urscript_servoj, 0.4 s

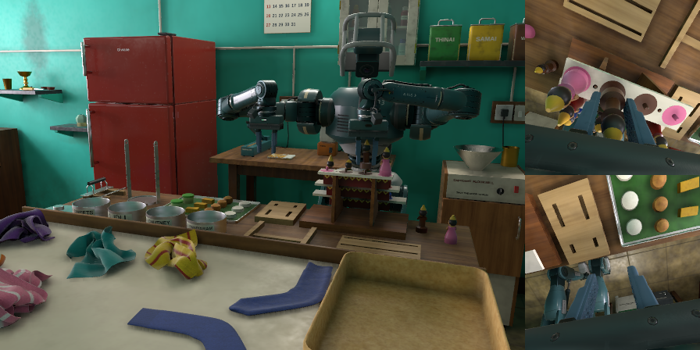R joints 92 72 -72 125 -78 105 -125, 344 -293 211, 0 0 -100, -1 -100 0, 42. L joints 103 23 -88 88 101 -97 75, 477 69 221, 1 0 -100, 16 -99 0, 34. Torso joints 329. Base. Camera 1822 228 475, -92 -33 -22, -34 94 1
servoj([1.6133, 1.2597, -1.2648, 2.1892, -1.3536, 1.8394, -2.1744]) # right
rq_move(157) # right
servoj([1.7896, 0.4026, -1.5371, 1.5358, 1.7641, -1.6936, 1.3140]) # left
rq_move(177) # left
set_torso([0.329])
set_base([0.000, 0.000, 0.0000])

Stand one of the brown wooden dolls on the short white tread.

servoj([1.7860, 0.4070, -1.5387, 1.5477, 1.7558, -1.6867, 1.3113]) # left
rq_move(255) # left
